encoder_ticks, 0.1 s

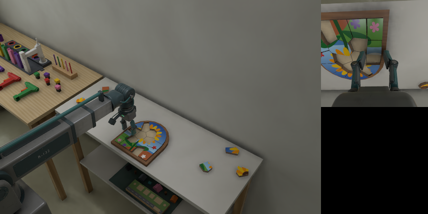R joints 1 86 80 80 0 -86 -1, 667 -9 43, -1 0 -100, -1 100 0, 48. Torso joints 603. Base. Camera -45 -809 1116, 57 48 -66, 63 -78 -2
2057,3027,80,80,2047,1065,2035,48,603,0,0,2048

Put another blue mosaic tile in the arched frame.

2023,3042,85,85,2047,1050,1972,55,603,0,0,2048
